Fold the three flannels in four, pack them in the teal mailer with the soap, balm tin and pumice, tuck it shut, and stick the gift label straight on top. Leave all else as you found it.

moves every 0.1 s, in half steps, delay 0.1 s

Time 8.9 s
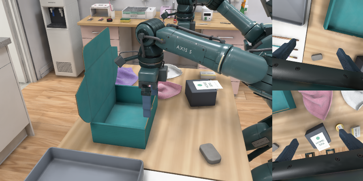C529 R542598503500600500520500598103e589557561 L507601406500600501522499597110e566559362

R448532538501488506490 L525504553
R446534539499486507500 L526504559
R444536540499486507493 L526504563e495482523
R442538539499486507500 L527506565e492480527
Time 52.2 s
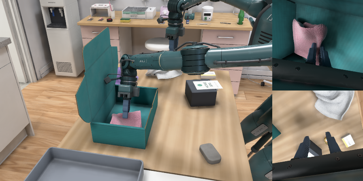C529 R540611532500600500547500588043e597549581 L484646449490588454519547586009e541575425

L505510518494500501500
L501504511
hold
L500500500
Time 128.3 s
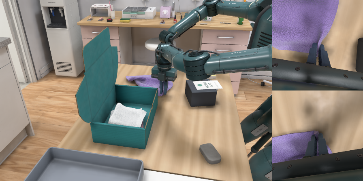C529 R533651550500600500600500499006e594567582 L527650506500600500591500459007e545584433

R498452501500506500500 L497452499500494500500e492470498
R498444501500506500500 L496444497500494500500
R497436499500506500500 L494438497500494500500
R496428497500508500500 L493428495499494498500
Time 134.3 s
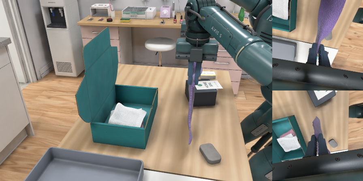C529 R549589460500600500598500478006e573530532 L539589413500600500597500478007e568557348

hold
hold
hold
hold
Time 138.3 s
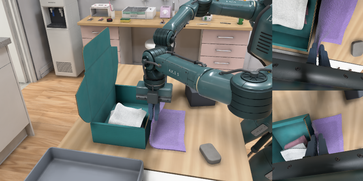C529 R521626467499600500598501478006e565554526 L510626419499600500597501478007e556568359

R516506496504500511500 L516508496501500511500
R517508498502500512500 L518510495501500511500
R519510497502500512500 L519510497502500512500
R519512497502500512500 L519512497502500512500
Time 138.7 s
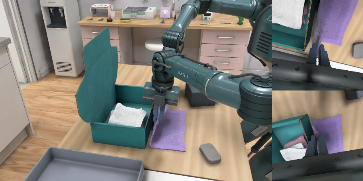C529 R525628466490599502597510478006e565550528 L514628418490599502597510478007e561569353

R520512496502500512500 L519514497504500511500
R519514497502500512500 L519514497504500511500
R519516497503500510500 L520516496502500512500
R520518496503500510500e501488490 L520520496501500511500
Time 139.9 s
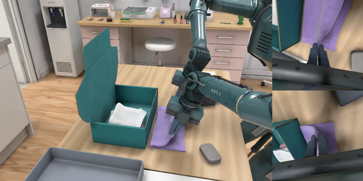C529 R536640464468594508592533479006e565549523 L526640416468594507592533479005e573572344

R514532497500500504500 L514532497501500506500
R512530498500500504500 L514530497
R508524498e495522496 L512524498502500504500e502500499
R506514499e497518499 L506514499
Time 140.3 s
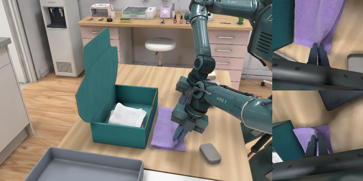C529 R539647463464593508591537479006e565552520 L529647415464593508591536480005e574575343

hold
hold
hold
R498498501500500500507 L497498499498500501510
R496496502500500500522 L496496500498500501524
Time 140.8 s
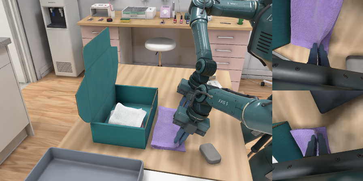C529 R540649463464593508591537480006e564554520 L530649415464593509591537480005e574574343

R496494500 L496494500
R497492499 L500492500
R502488499 L504488498
R506484499 L506484499
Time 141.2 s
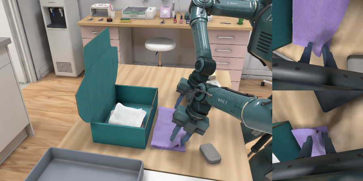C529 R540647463464593508591537479028e564553521 L530647415463593508590538480029e574574343

R511476499 L511478499
R512470498 L512474498
R511466499 L510472497
R509464500500500500506 L509472500500502500505
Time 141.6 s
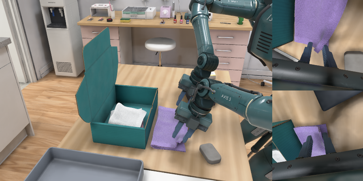C529 R542643463464593508591537480028e565550521 L532643415463593508590538480029e576572342

R508460502501500497500 L505476502501504497500
R506456506500498496512 L500478504500506496505
R505448513498498492500 L496476509497512495500
R507444521498498488504 L495476512497518495504
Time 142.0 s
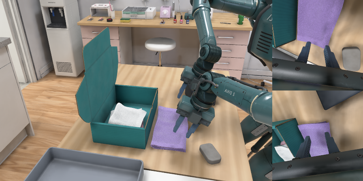C529 R543634463465593508591536480040e566545524 L533638415465593509590536477037e577571341

R510446526498498485500 L495478516496522493500
R512450530498498485506 L496478518494526489504
R512462534499498487500 L495478521494530489500
R513476536498498488504 L495480521494534489503
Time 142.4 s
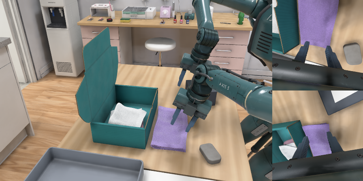C529 R545623469475597506595526481050e569539534 L532633418472595511587530462045e574569343

R515488540499498489500 L494482522494536489500
R516496546500498491505 L495484523491536489504
R521502555498498492500 L495486523492536490500
R526504563498498492504e528496562 L495488523492536490503
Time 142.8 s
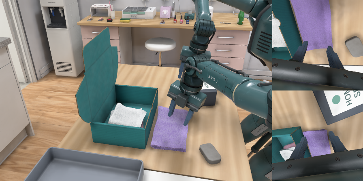C529 R549619479483598504597518482059e573539548 L531628424484598512574520436052e567568348

R532504571501498493500 L495492521493534492500
R536504578501498493505 L495496521496532493503
R541504587498498492500 L496498518495532496500
R541504591498498492504 L497500520496532497503e479494521
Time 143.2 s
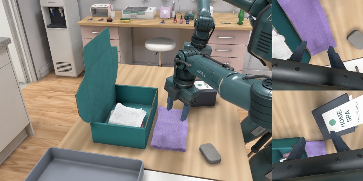C529 R556620495488599503598512484068e583539564 L530627428492599511557514419058e562568353

R544504597501498493500 L497502520496532497500
R547506597501498493505e584510582 L496502518495534498503
R548506599499498494500e596516579 L497504520492536498500
R548506604499498494505e610522574 L497506520492536498503
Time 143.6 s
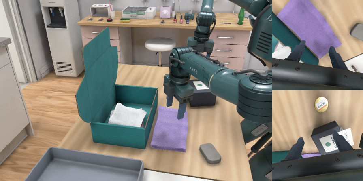C529 R565621513493600501599508485077e595541578 L529627432496599510538510408064e558567356

R550506603501498493500 L497506520495534498500
R551506600502498495504 L499506519495534498503
R548506599502498495500e625562548 L499504519495534498500
R547508597502498495505 L496506518496534500503
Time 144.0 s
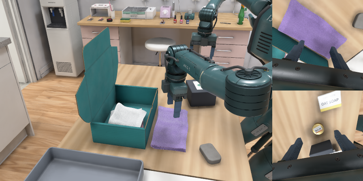C529 R575622534496600500599504487086e620548592 L528628436499600505513505401070e554567362

R545508594 L497508515494530501500
R542506589501500497505 L499508514494528501503
R538506582501500497500 L498506513496524500500
R533506573501500497500 L497508511497520499500
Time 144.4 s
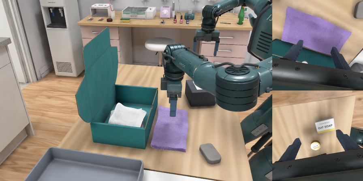C529 R586624556499600499599501488096e652564597 L528630440500600501487501401076e550568368

R520504544 L499506507498512501500
R506502515 L499502503500504500500
R501500502 L500500500
hold
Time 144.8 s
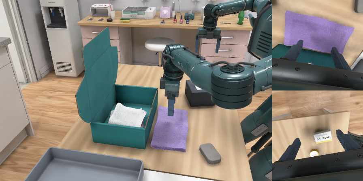C529 R589624564500600499599500488096e658567596 L528631441500600500479500402076e549568369

hold
hold
L501514502
L504530503500498500500
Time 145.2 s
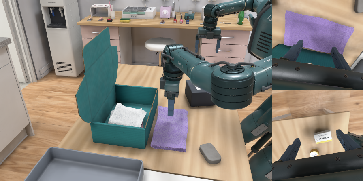C529 R589624564500600500599500488096e658567596 L528631441500600500480500402076e549568369

L505540504
L505542504500498500500
L505542504500498500500
L505542504500498500497e496510509
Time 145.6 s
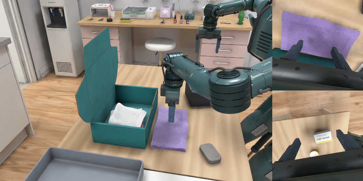C529 R589624564500600500599500488096e657567596 L529641442501600500481500402076e549573370

L503538505501498502500e498512508
L502534504e500516504
L504530503500498500500e500516504
L503526501e498510505
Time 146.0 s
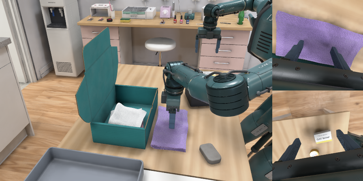C529 R589624564500600500599500488096e657567596 L530648443500600500482500402073e548575372

L501518502
L500514500
L500512500500500500497
L500508500
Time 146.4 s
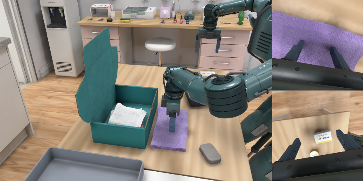C529 R589624564500600500599500488096e657567596 L530651443500600500483500401073e548577373

L500506500
hold
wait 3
L501506497500500500493
hold
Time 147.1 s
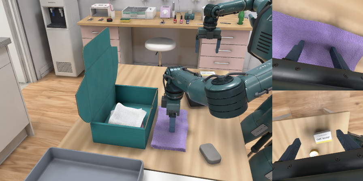C529 R589624564500600500599500488096e657567596 L530652443500600500483500401070e548577373

hold
hold
L500506500500500500493
hold
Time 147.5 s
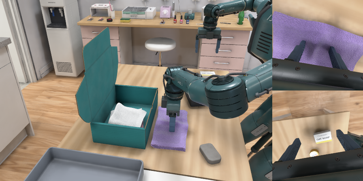C529 R589624564500600500599500488096e657567596 L530652443500600500483500401060e548577372

hold
hold
L502506499499500498492
hold
hold
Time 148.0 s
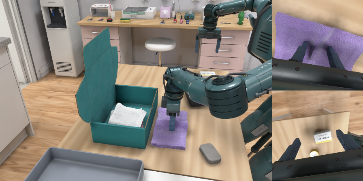C529 R589624564500600500599500488096e657567596 L530652443500600500483500401050e548577372

hold
L500506500500500500492
hold
hold
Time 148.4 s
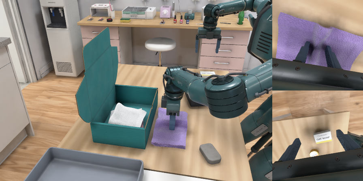C529 R589624564500600500599500488096e657567596 L530652443500600500483500401042e548577373

hold
L502506499500500500492
hold
hold
hold
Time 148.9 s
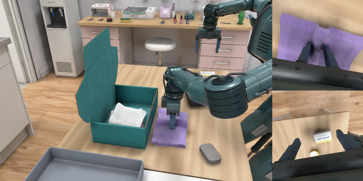C529 R589624564500600500599500488096e657567596 L530652443499600500483500401035e548577372

L501506497499500498493
hold
hold
hold
L502506499500500500490
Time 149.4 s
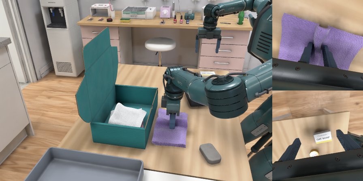C529 R589624564500600500599500488096e657567596 L530651443500600500483500401029e548577372

L502506499500500500490
hold
hold
L501506497499500498493
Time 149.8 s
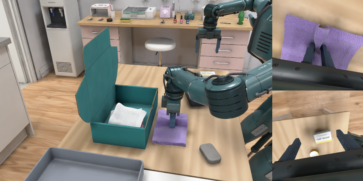C529 R589624564500600500599500488096e657567596 L530651443500600501483500401020e548577372

hold
hold
hold
L500506500500500500492
L500506500500500500492
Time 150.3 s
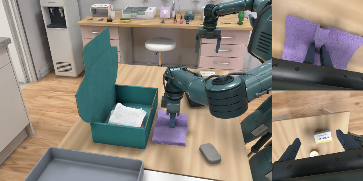C529 R589624564500600500599500488096e657567596 L530651443500600500483500401015e548577372

L502506499499500498496
hold
L502506499500500500494
hold
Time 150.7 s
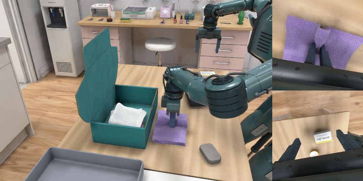C529 R589624564500600500599500488096e657567596 L530651443500600500483500401012e548577373

hold
hold
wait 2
L502492499
L502478499499498498500
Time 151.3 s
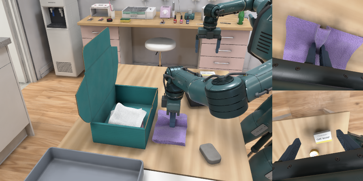C529 R589624564500600500599500488096e657567596 L530651443500600500483500401011e548577372

L499464498
L500456500500496500500
L500452500500496500500
L500452500500494500500
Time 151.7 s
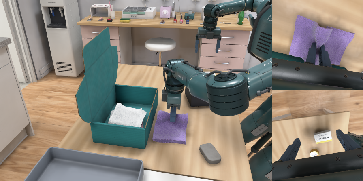C529 R589624564500600500599500488096e657567596 L530643443500600500485500401011e548574371

L497452499500492500500
L498450501500490500500
L497446499500484500500
L496442497500478500500
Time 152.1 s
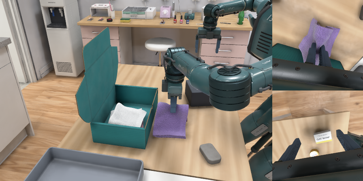C529 R589624564500600500599500488096e657567596 L530633443500600500491500400011e548570370

L495442498500474500500e499468498
L494442497500472500500
L494444497500470500500
L493446495500466500500
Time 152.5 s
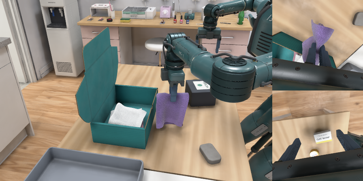C529 R589624564500600500599500488096e657567596 L528620442500600500510500401011e549564370

L491450496500466500500
L491454496500466500500
L491464496500466500500
L491472496500466500500
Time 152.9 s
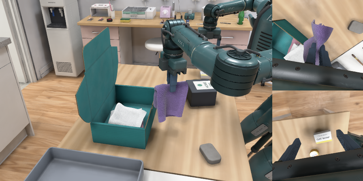C529 R589624564500600500599500488096e657567596 L527610441500600500535500406011e549560369

L491478496500468500500
L491482496500468500500
L489484497500468500500
L486486496500466500500e501484502
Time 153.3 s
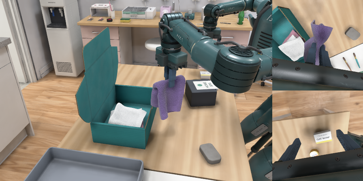C529 R589624564500600500599500488096e657567596 L525605440500600500556500417010e549558370

L486486496500466500500e501484502
L486486496500466500500
L485486497500466500500
L484488495501464502500
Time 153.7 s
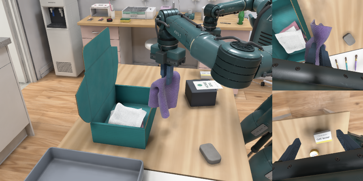C529 R589624564500600500599500488096e657567596 L522602440500600500575500434010e549555370

L483490494501464502500
L483490494500464500500
L482490496500464500500
L482490496500462500500
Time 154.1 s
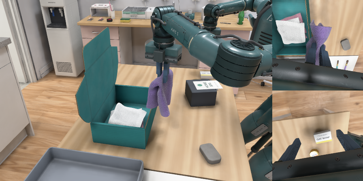C529 R589624564500600500599500488096e657567596 L518600438500600500590500456010e549554370

L481492495500462500500
L481492495500464500500
L481494495500464500500
L481494495500462500500e498492505
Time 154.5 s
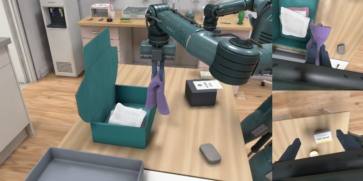C529 R589624564500600500599500488096e657567596 L514598437500600500598500482010e549554371

L481496495500464500500e498492505
L482496496501464502500e498492505
L482498496501464502500
L482498496500464500500
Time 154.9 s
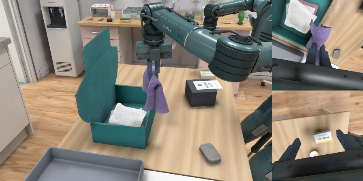C529 R589624564500600500599500488096e657567596 L510597436500600500600500509010e548552372

L482500496500464500500
L481500495500464500500
L481500495500464500500
L481500495500462500500
